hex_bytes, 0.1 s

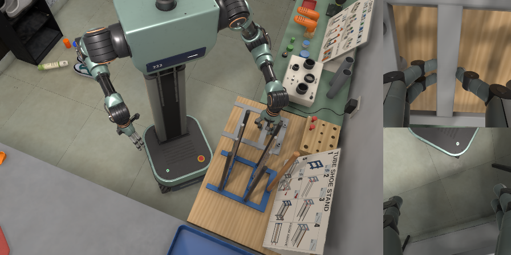R -298 1276 634, 1 100 0, 77 0 -64, 126, tips 0 -75 146, 12 74 147, -12 74 147. L 350 1253 666, -2 100 -7, -92 1 39, 21, tips 0 19 144, 12 -20 146, -12 -19 146. Base. Camera 1334, 0 88 48, 100 0 0

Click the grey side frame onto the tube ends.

80080080080080080000080080080080080080080080080081A76E705800800800F23800800800800800800800800800800800800
